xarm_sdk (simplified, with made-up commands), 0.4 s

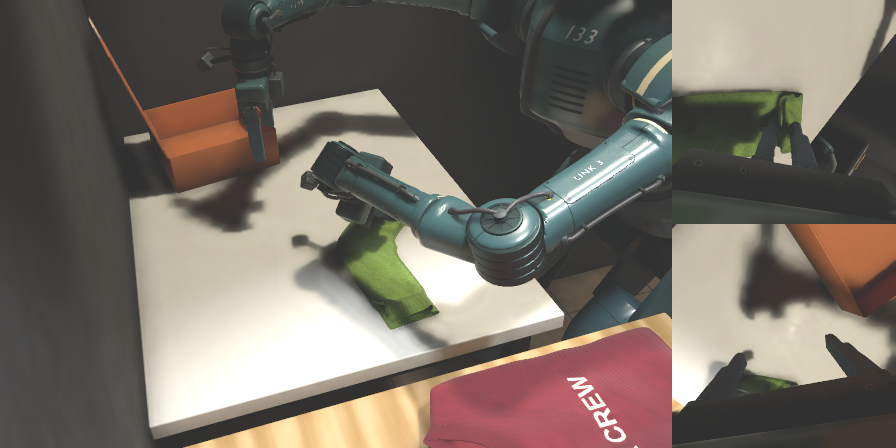R 548 -194 140, 0 0 -100, -33 -94 0, 110. L 372 -72 25, -50 -43 -76, -57 -49 66, 19. Base. Camera 686 856 715, -19 -78 -59, -96 28 -6
right.set_servo_cartesian([548.4, -193.6, 139.8, 179.9, 0.2, -19.1])
right.set_gripper_position(850)
left.set_servo_cartesian([371.8, -71.8, 25.4, 139.1, -0.2, -49.4])
left.set_gripper_position(145)
base.move(0.0, 0.0, 0.0)

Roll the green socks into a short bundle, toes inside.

right.set_servo_cartesian([548.9, -193.5, 139.3, 179.9, 0.3, -19.1])
left.set_servo_cartesian([377.1, -66.6, 64.9, 150.3, 0.2, -49.3])
left.set_gripper_position(283)
base.move(0.2, 0.0, 0.0)
